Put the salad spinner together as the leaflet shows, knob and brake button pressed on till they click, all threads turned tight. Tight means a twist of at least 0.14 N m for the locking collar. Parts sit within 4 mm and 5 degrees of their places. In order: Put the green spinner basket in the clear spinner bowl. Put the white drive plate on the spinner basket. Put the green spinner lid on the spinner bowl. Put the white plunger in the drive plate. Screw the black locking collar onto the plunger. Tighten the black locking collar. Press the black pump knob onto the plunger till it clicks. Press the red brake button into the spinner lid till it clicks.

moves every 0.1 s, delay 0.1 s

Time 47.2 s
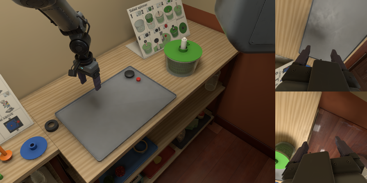C546 R655648512499600500597501477094e649613424 L442664423500600500585500447072e443537376

L450516467e500498501
L451517468e498497512
Re500500500 L451517468e497501523
L451517469e496507527
L452517470e497515528
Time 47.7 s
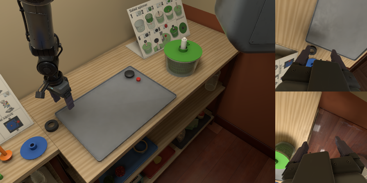C546 R655648512499600500597500477094e649613424 L414674406500600500585500447072e442536380

L456516471
L466514477500499500500
L477509486
L489504494
L497501497500500501500
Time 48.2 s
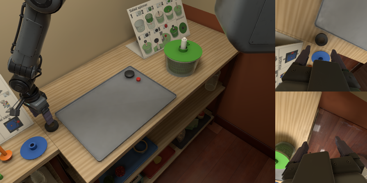C546 R655648512499600500597500477094e649613424 L396680394501600500585499447072e443548393

hold
hold
L500500501
hold
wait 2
L501505503
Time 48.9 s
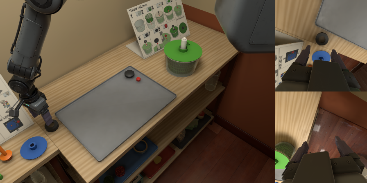C546 R655648512499600500597501477094e649613424 L395680393500600500585500447072e443548393

L503512506
L506522509
L506530510e508530510
L505531507e509534506
L502527501500500500476
